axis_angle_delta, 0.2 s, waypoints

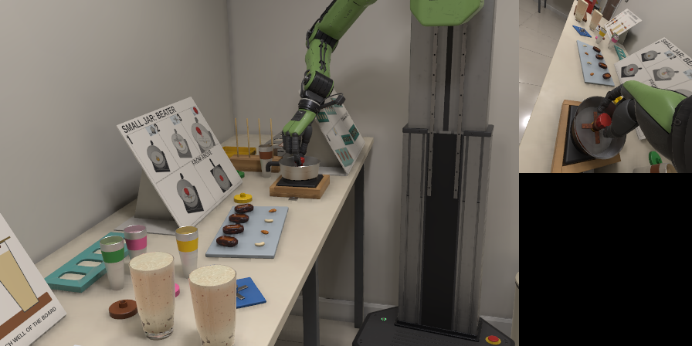R 282 -349 93, 0 0 -100, 93 -36 0, 9, tips 1 31 125, 30 66 125, 7 44 71, -10 41 62. Base. Camera 1714 226 510, -86 -42 -28, -43 90 -5

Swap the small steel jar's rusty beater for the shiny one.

position: 0.0 0.0 0.0; gripper: 1.7; thumb: 0.7 -0.3 0.0; index: -0.7 0.3 0.0; middle: 0.0 0.0 0.0; ring: 0.0 0.0 0.0
base: 0.0 0.0 0.0
